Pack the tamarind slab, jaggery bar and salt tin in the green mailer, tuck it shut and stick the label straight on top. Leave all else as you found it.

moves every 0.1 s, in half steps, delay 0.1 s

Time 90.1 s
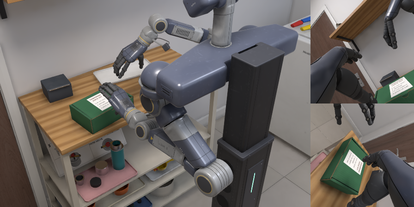C535 R471690590478595522424497435096t515488623i521606624m504606625r487607622l472604602e566672625 L455696546442547567529589464096t515512623i521395624m504393626r487393621l472396602e542700443

hold
hold
R499498497
L501500498
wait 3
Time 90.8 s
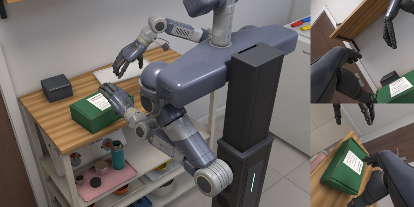C535 R470690590478595522424498435096t515488623i521606624m504606625r487607622l472604602e565672625 L455696546442547567529589464096t515512623i521395624m504393626r487393621l472396602e542700443

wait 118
R483512489500498500500t500506502i500498501m500497500r500497499l500498501
R461526479500496500500t500517502i500489501m500489500r500489499l500492504
R439538470499494497500t500517501i500489501m500488500r500489500l500492504e448504480
R424548459497494497500i500488500m500488500r500488500e434508470
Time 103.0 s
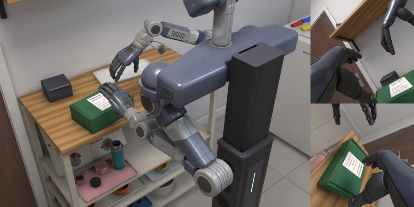C535 R464694588478595521425498434085t515499625i521598626m504599625r488599621l472599605e561673623 L455696546442547567529589464096t515512623i521395624m504393626r487393621l472396602e542700443

R420558453496496498500t500509499i500489500m500488500r500488500l500495503e433516463
R428564455497496501500t500513500i500488500m500488500r500488500l500488503e440520462
R447564461501496503500t500515500i500488500m500488500r500488500l500486503
R466560468505494504500t500512500i500488500m500488500r500488500l500488501
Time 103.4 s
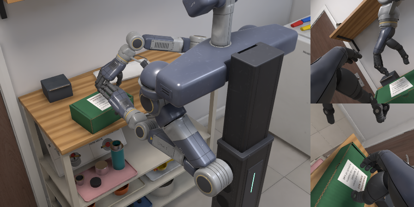C535 R448708578479596519428498431055t515513624i521584626m504584625r488585622l473588610e547675616 L455697546442547567529589464096t515512623i521395624m504393626r487393621l472396602e542700443

R484538482t500508500i500488500m500488500r500488500l500494499
R496514494t500499500i500499500m500499500r500494500l500494499
R501502498501500503500t500506499i500497500m500499500r500495500l500493500
Rt500499500m500499500r500497500l500496500
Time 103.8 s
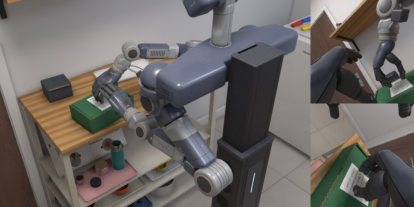C535 R444715575477595520429498429038t515522624i521574626m504574625r488573622l473577609e543679612 L455696546442547567529589464096t515512623i521395624m504393626r487393621l472396602e542700443

Rt500505499i500494499m500496499l500496500
Rt500500501i500497500m500497500
Rt500503500i500498500m500499500
Rt500508498i500495499m500498499
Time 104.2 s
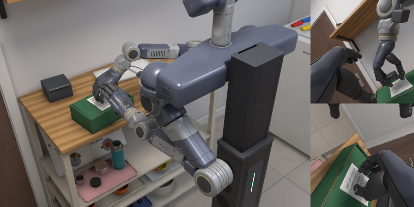C535 R444715575477595520429498429030t515525624i521569625m504571625r488570622l473572609e543679612 L455696546442547567529589464096t515512623i521395624m504393626r487393621l472396602e542700443

Rt500499500i500499500m500498500
Ri500501500
hold
hold
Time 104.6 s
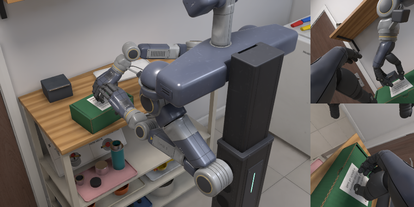C535 R444715575477595520429498429028t515525624i521568625m504569625r488570622l473572609e543679612 L455696546442547567529589464096t515512623i521395624m504393626r487393621l472396602e542700443

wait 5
R503500499
R503504499
R503508499
R502514501
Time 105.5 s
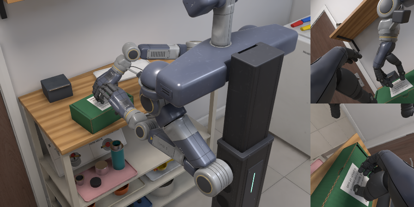C535 R444715574477595520429498429030t515524624i521569625m504569625r488570622l473572609e543680612 L455696546442547567529589464096t515512623i521395624m504393626r487393621l472396602e542700443

R502520501
R503520499
R503516499
R503510499
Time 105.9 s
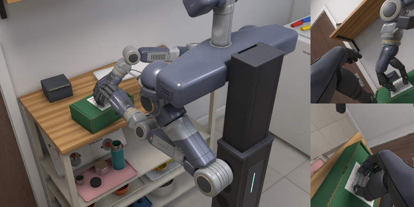C535 R444719575476595520429497429030t515524624i521569625m504569625r488570622l473572609e544682611 L455696546442547567529589464096t515512623i521395624m504393626r487393621l472396602e542700443

hold
hold
hold
R502500501i501501501
R503492499t500495500i501506501m500505500r500505500l500505500
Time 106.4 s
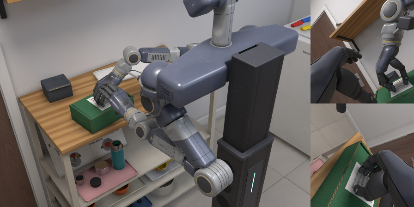C535 R444719575476595520429497429030t515524624i521569625m504569625r488570622l473572609e544682611 L455696546442546567529589464096t515512623i521395624m504393626r487393621l472396602e542700443

R503478499t500486500i501516500m500513500r500512500l500512500e496482505
R503464499t500479500i500523499m500519500r500520500l500518499
R514454504t500476500i500525499m500524500r500520501l500520496
R527446507t501479500i499520500m500523501r500521500l500518494
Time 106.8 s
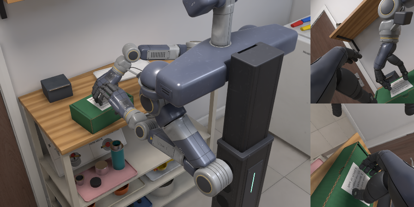C535 R444715575477595520429498429055t515512624i522584626m504581625r488581622l472584610e543679612 L455696546442547567529589464096t515512623i521395624m504393626r487393621l472396602e542700443

R547446517t500485499m500517500l500512495
R564450524t500491498r500510499
R571452527i500503500m500504499r500506499l500504498e555486534
R574454526e556482532
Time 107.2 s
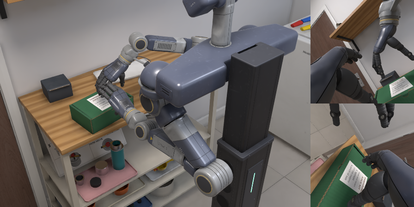C535 R453704578476595521429497429096t515489624i521604625m504605626r487603622l472602604e550676617 L455696546442547567529589464096t515512623i521395624m504393626r487393621l472396602e542700443

R572454526r500502500
R567456526t501499500
R556464521
R540474514t500500501
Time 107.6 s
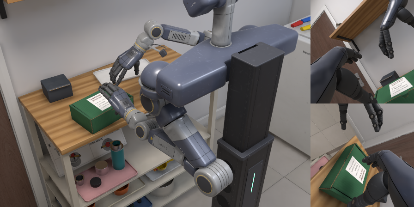C535 R469694585476595520429497429096t515488623i521604625m504607625r487607622l472604602e563674623 L455696546442547567529589464096t515512623i521395624m504393626r487393621l472396602e542700443

R521486507
Rt499501500
hold
hold
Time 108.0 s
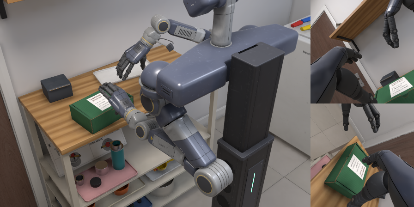C535 R474690587476595520429497429096t515488623i521604625m504607625r487607622l472604602e567673625 L455696546442547567529589464096t515512623i521395624m504393626r487393621l472396602e542700443

hold
hold
hold
hold
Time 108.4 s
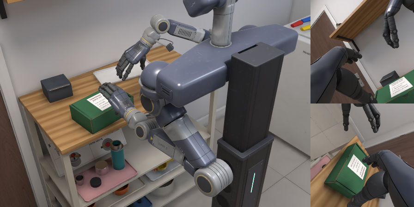C535 R474690587476595520429498429096t515488623i521604625m504607625r487607622l472604602e567673625 L455696546442547567529589464096t515512623i521395624m504393626r487393621l472396602e542700443

hold
hold
hold
hold
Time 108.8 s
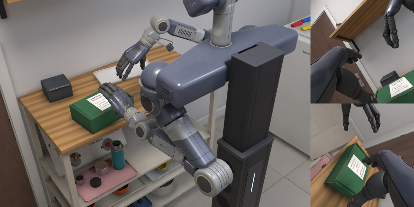C535 R474690587476595520429498429096t515488623i521604625m504607625r487607622l472604602e567673625 L455696546442547567529589464096t515512623i521395624m504393626r487393621l472396602e542700443

hold
hold
hold
hold
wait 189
done
